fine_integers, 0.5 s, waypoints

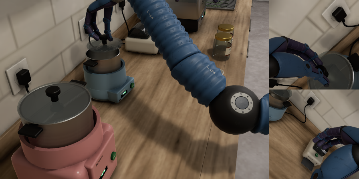R 726 -88 302, 0 0 -100, 100 0 0, 116, tips 15 -27 139, 23 111 142, 6 111 142, -11 111 137. L 987 159 227, 2 0 -100, -100 1 -2, 27, tips 15 -22 145, 23 -64 142, 6 -65 142, -10 -58 137. Camera 561 983 606, 31 -78 -55, -94 -35 -4
72604,-8779,30193,-22215,-22191,41,11620,1502,-2702,13872,2305,11069,14224,606,11095,14215,-1056,11149,13747,98736,15923,22728,-22038,22157,-169,2705,1526,-2246,14465,2343,-6402,14246,639,-6501,14245,-1021,-5818,13736

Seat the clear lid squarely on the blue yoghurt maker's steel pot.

72603,-8806,30193,-22223,-22188,52,11620,1502,-2701,13872,2305,11069,14224,606,11094,14215,-1056,11148,13747,99889,15668,22528,-21995,22079,-303,1207,1725,-3845,14466,2118,-5234,13857,631,-5779,13951,-1022,-5813,13738
